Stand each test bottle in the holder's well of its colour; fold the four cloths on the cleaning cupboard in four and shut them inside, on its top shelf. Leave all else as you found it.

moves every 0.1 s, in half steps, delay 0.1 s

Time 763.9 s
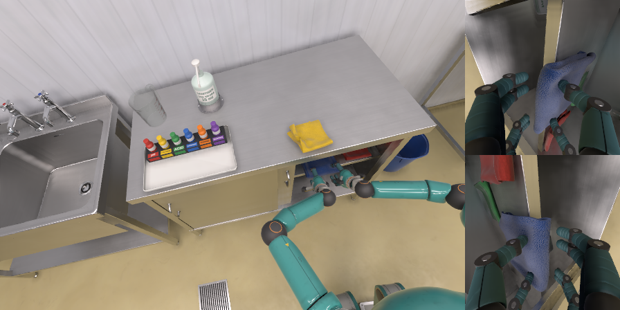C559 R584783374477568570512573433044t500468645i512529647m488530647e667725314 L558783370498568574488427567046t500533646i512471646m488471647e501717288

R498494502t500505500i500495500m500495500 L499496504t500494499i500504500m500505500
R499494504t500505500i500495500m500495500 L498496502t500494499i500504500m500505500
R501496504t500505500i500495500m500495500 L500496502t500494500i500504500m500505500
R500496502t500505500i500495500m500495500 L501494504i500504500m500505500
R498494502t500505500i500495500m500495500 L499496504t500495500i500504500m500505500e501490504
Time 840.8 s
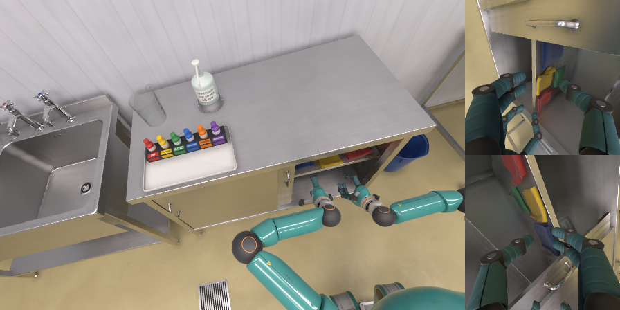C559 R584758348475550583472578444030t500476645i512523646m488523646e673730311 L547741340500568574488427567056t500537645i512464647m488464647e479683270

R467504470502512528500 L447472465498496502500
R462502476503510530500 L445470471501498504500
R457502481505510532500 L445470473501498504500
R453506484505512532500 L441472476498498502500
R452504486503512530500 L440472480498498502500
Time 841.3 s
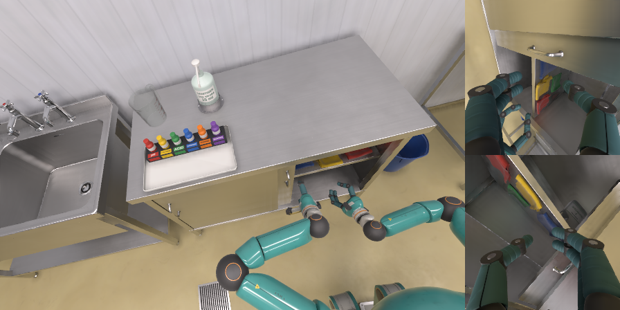C559 R574758341473539588446569453030t500476645i512523646m488523646e662741307 L532733330496568574488427567065t500541645i512460647m488460647e469679253

R448504487503510532500 L438470481500498502500
R446504489505510532500e451526480 L438470481500496502500
R444506490505510532500 L438470481
R445502492503510530500 L439472483498498502500
R445504492501510531500 L438474481498498502500
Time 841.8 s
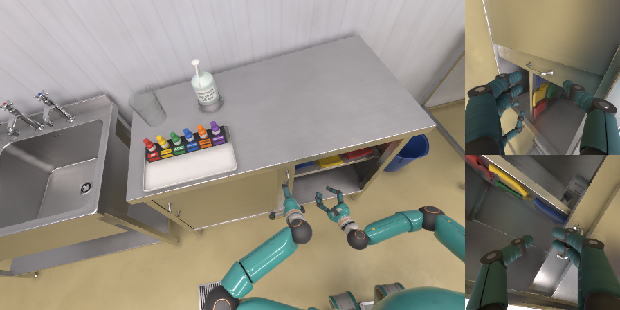C559 R560759338473527592423551462030t500476645i512523646m488523646e648750302 L515725325493568573488427567065t500541645i512460647m488460647e462678234

R445504492501508533500 L440474478500498502500
R443506494501506533500 L440474478500498502500
R441504494501504533500 L438474479498496502500
R438504497499504533500e447504473 L438474479
R436504498499506533500e443498474 L440474480500498502500e502514446
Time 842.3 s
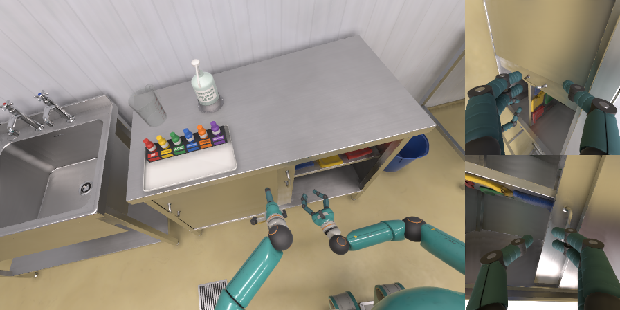C559 R545760336473518595409526469030t500476645i512523646m488523646e634755294 L498718320490568572488427567065t500541645i512460647m488460647e461679216

R434504500501506533500 L438476481e501520451
R439506501501504531500 L443478482500498502500e503516458
R461502500500502518500 L462486488e505502474
R487500499499500506500 Le502500491
hold
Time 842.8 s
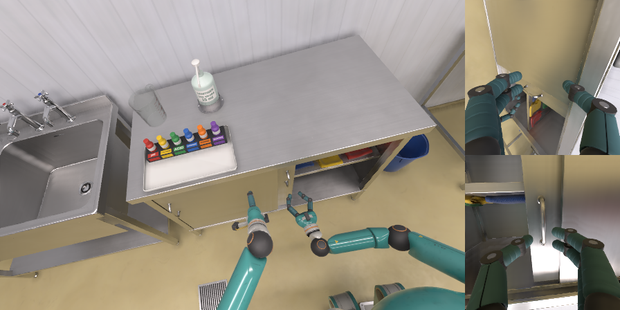C559 R529761337474510596404501474030t500476645i512523646m488523646e619754286 L483712315488568572488427567065t500541645i512460647m488460647e461682204

hold
hold
hold
R495502515
R490502529
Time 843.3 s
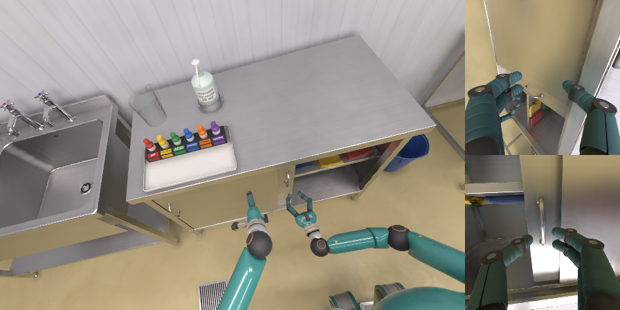C559 R529761337473511596404500473030t500476645i512523646m488523646e619754287 L483712315488568572488427567065t500541645i512460647m488460647e462682204

R489502535 L500500500
R491504535
R491504533
R491502533500498502500
R491502533
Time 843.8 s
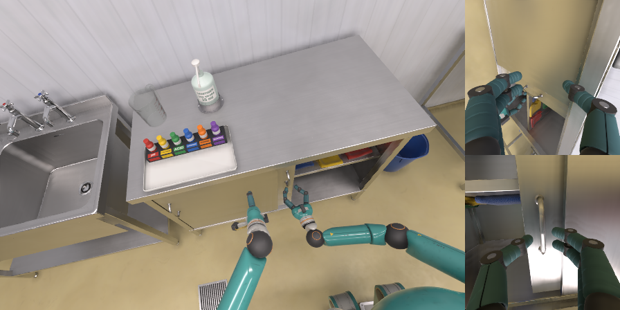C559 R526762346473510596404500473030t500476645i512523646m488523646e617751288 L483712315488568572488427567065t500541645i512460647m488460647e462682204

R493504532
R494502520
hold
hold
Rt500504500i500496500m500497500
Rt500505500i500495500m500496500
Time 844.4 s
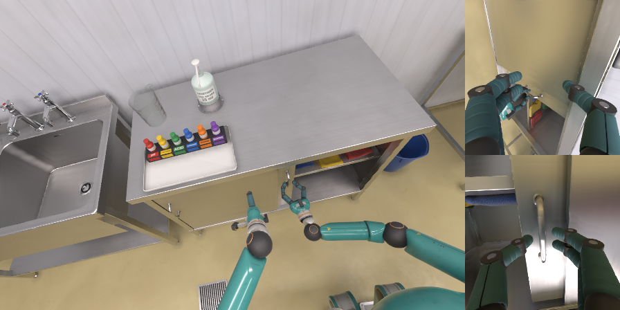C559 R525762351473510596404500473030t500476645i512523646m488523646e615749289 L483712315488568572488427567065t500541645i512460647m488460647e462682204

Rt500505500m500496500
Rt500505500i500495500m500496500
Rt500505500i500495500m500496500
Rt500505500i500495500m500496500
Rt500505500i500495500m500496500
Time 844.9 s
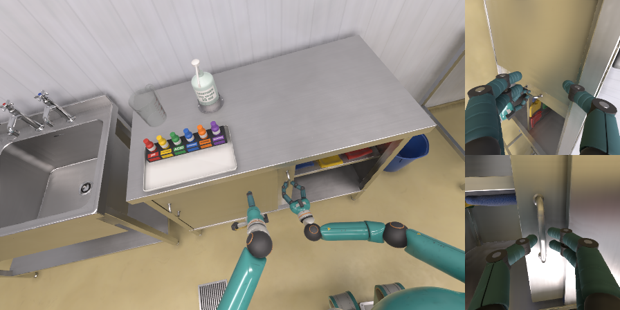C559 R525762351473510596404500473015t500484645i512515647m488517646e615749289 L483712315488568572488427567065t500541645i512460647m488460647e462682204

Rt500505500i500495500m500496500
Rt500505500i500495500m500496500
Rt500499500i500500499m500496500
Ri500500499m500496500
Rt500505498i500496498m500498499
Rt500514495i500490497m500494497
Rt500520491i500485495m500489495
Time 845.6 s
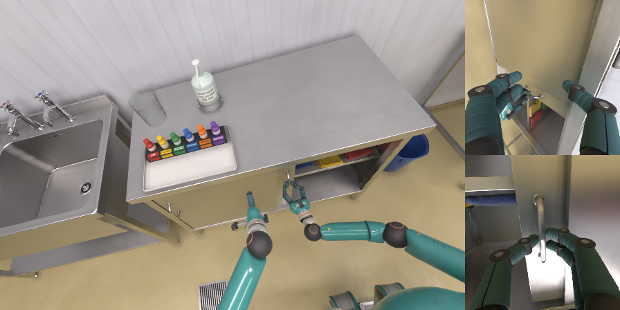C559 R525762351473510596404500473008t500487646i512512646m488512647e615749289 L483712315488568572488427567065t500541645i512460647m488460647e462682204

Rt500520490i500484494m500487494
Ri500484493
Rm500487494
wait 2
R513500501
R536498506500500498500
R557498510
R570500513500504500500
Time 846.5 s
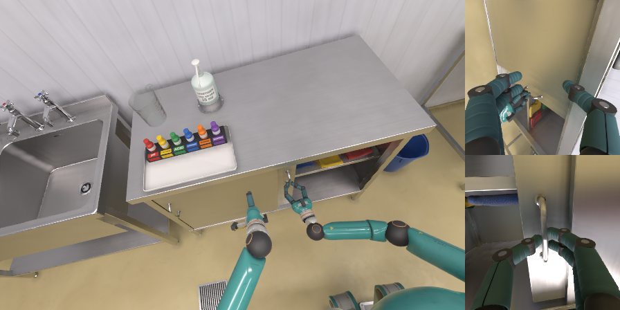C559 R528762352471511595404500471005t500493644i512515648m488515647e618750290 L483712315488568572488427567065t500541645i512460647m488460647e461682204

R570500513500506500500
R569500514
R566500512
R569498514502506500500
R569498514
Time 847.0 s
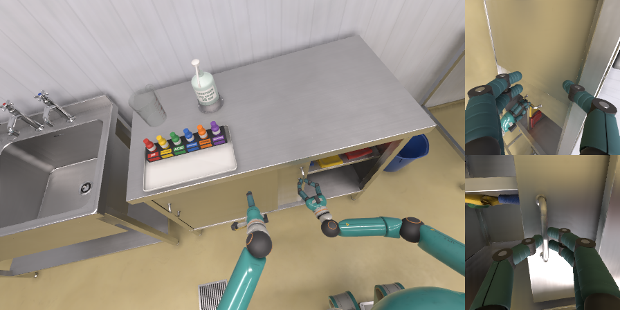C559 R544762355473511596404500473005t500493644i512515648m488515647e633755294 L483712315488568572488427567065t500541645i512460647m488460647e462682204

R569498514500506500500
R569498514
R569498514
R569498514502506500500
R569498514
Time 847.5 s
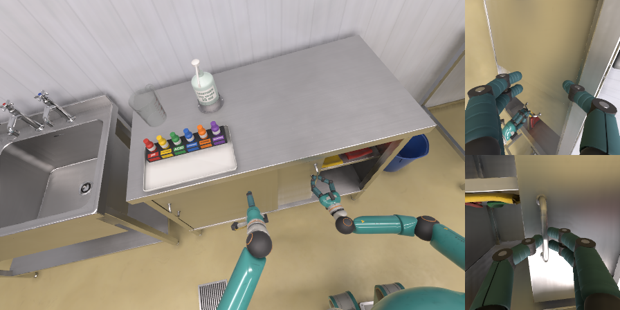C559 R560762357475512596403500475005t500493644i512515648m488515647e648758295 L483712315488568572488427567065t500541645i512460647m488460647e462682204

R569498514502506500500
R569498514
R567498514500506500500
R569498514
R569498514502506500500
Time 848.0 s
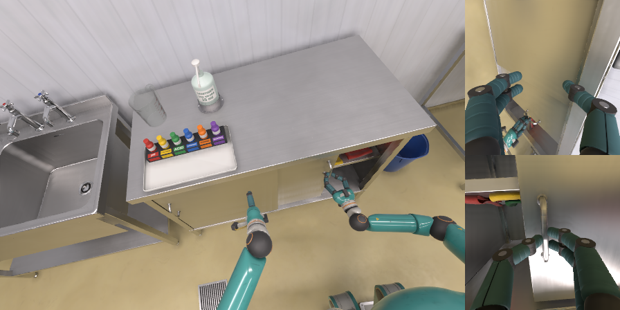C559 R576762360478512597402500478005t500493644i512515648m488515647e662758295 L483712315488568572488427567065t500541645i512460647m488460647e462682204

R570498513502506500500
R569498514502506500500
R569498514500506500500
R567498514500506500500
R569498514502506500500
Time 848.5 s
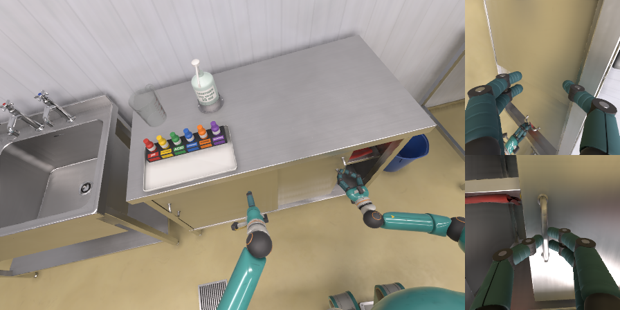C559 R592762363481512597402500481005t500493644i512515648m488516647e675757293 L483712315488568572488427567065t500541645i512460647m488460647e462682204

R569498514502506500500
R569498514
R567498514500506500500
R569498514
R569498514502506500500
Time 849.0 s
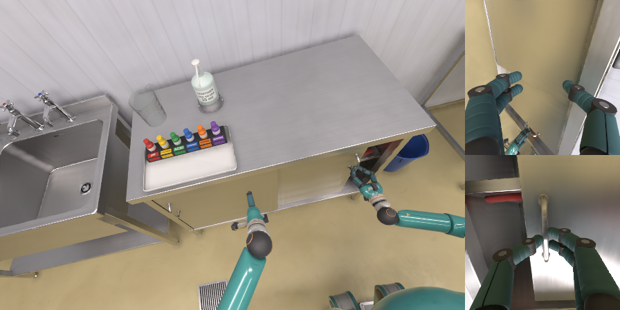C559 R607762366483512598401500483005t500493644i512515648m488516647e688754289 L483712315488568572488427567065t500541645i512460647m488460647e462682204

R569498516502508500500
R567498514
R569498516502506500500
R556498512
R532498507
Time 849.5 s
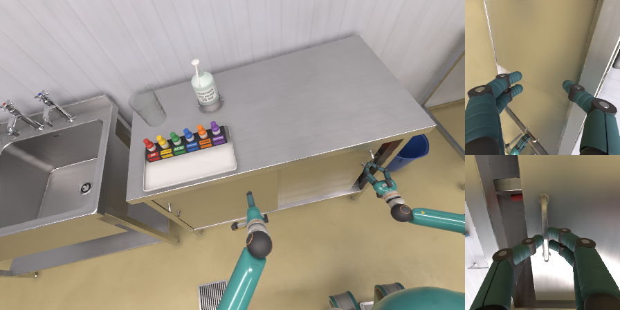C559 R623762368486511598401500486005t500493644i512515648m488516647e700750285 L483712315488568572488427567065t500541645i512460647m488460647e462682204

hold
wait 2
R509498504
R515498505500504498500
R520498506
R522498505
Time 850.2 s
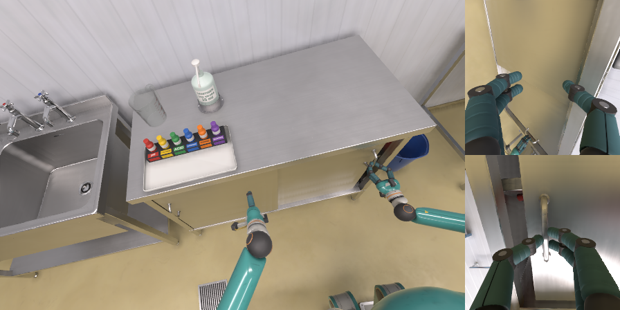C559 R626762369487511599401500487005t500493644i512515648m488516647e702748284 L483712315488568572488427567065t500541645i512460647m488460647e461682204

R520498506
R520498506
R522498505
R522498505
R522498505502504500500
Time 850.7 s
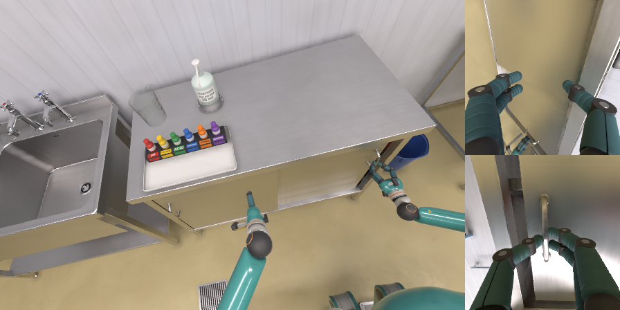C559 R629762369487512599401500487005t500493644i512515648m488516647e704747283 L483712315488568572488427567065t500541645i512460647m488460647e462682204

R522498505e510488500
R522496505
R522496505
R522498505
R522496505
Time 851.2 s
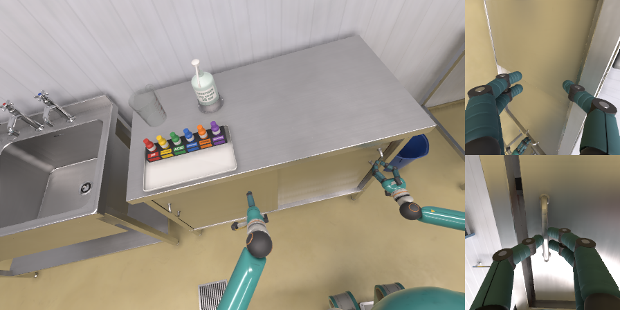C559 R632762370488511599401500488005t500493644i512515648m488516647e707745283 L483712315488568572488427567065t500541645i512460647m488460647e462682204

R519496504
R519496504502504500500
R522496505
R522496505
R522496505
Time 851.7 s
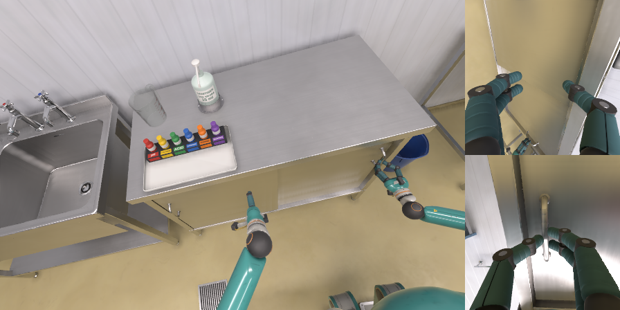C559 R634762370488511599401500488005t500494643i512515648m488516647e708744282 L483712315488568572488427567065t500541645i512460647m488460647e462682204

R526496507
Rt500511495i500477491m500480492
R500500500500500500500t500509495i500477491m500480492
R498498502500502500500i500477491
Rt500507496i500480492m500483493
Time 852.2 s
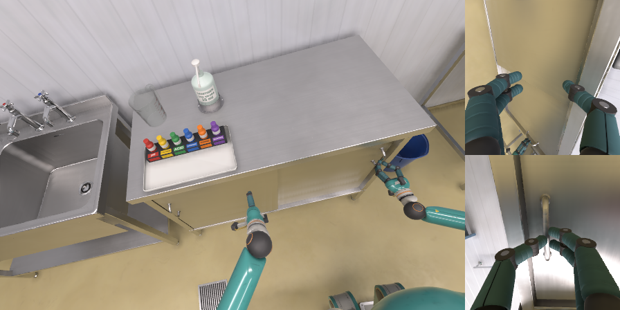C559 R635762369487511598401500487000t500499641i512515648m488516647e709743281 L483712315488568572488427567065t500541645i512460647m488460647e461682204

R506498509502504500500t500504498i500489496m500490497
Rt500501500i500493498m500494499
Rt500497502i500496499m500497500
R500500500500500500500
Rt500496502i500493498m500495498
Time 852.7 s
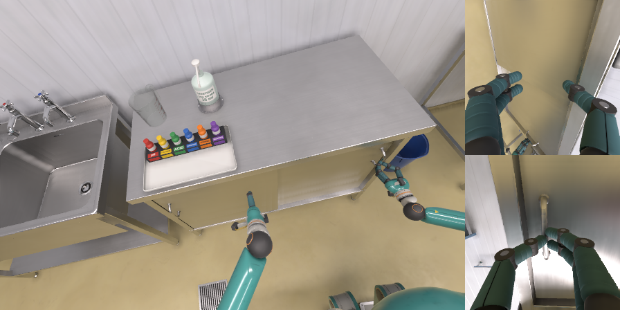C559 R634762369487511599401500487000t500498642i512513647m488514647e709744281 L483712315488568572488427567065t500541645i512460647m488460647e462682204

Rt500498501m500495498
hold
R500500500500500500500
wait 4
R500500500
hold
hold
hold
Rt500499501i500498499
Rt500493502i500504500m500504501
Rt500485502i500511500m500510501
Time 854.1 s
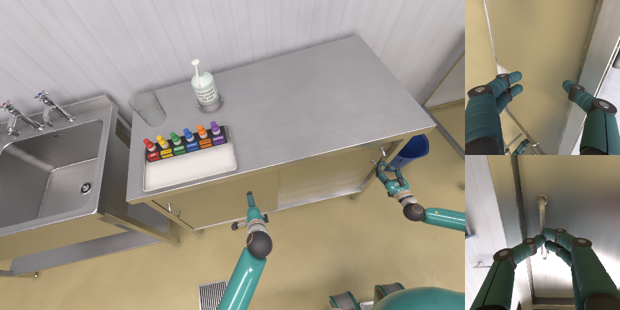C559 R634762368487511598401500487000t500495643i512508646m488510645e709744281 L483712315488568572488427567065t500541645i512460647m488460647e462682204

Rt500482502i500514501m500513502
Ri500512501m500510501
hold
Ri500503500
hold
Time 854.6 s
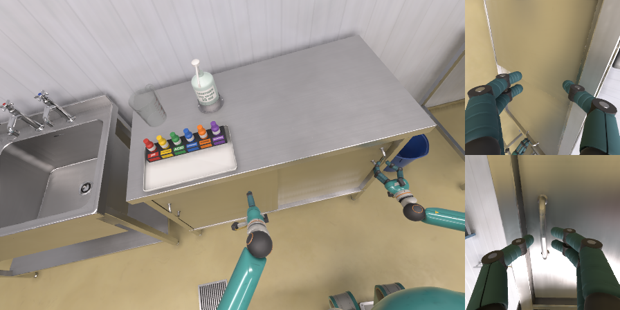C559 R634762368487511599401500487028t500477646i512522647m488522647e709744281 L483712315488568572488427567065t500541645i512460647m488460647e462682204

hold
hold
R508498490502506500500
R515496476502508498500
R515496466
R511498459502502500500t500496500i500504500m500504500
